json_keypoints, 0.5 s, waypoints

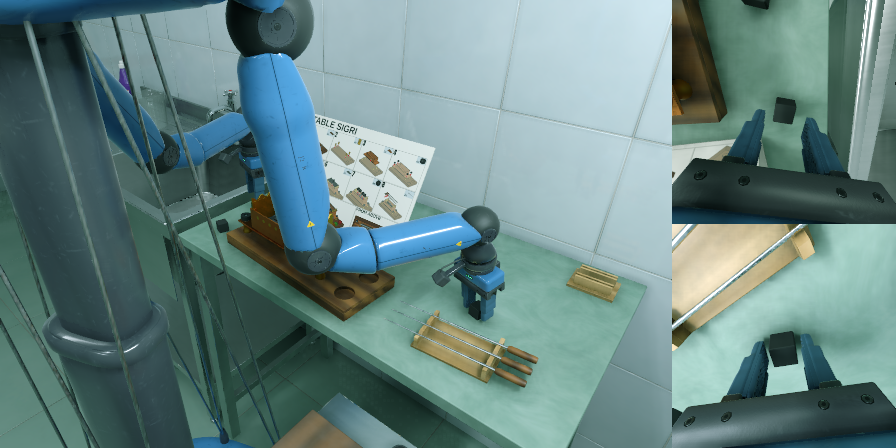R 325 -543 23, 15 -12 -98, 62 78 0, 40. L 583 125 65, 0 0 -100, 64 77 0, 45. Base. Camera -523 -521 704, 81 29 -51, 34 -94 0
{"right": {"points": [306.6, -528.1, 140.6, 306.0, -566.6, 23.0, 343.7, -519.4, 22.8]}, "left": {"points": [582.5, 124.5, 184.5, 603.6, 149.8, 64.6, 562.3, 99.7, 64.4]}, "base": [0.0, 0.0, 0.000]}

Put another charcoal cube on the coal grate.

{"right": {"points": [309.6, -513.1, 157.6, 318.2, -545.8, 40.5, 343.3, -511.5, 40.5]}, "left": {"points": [582.3, 124.2, 184.7, 603.4, 149.5, 64.8, 562.0, 99.4, 64.6]}, "base": [-0.3, 0.1, 0.000]}
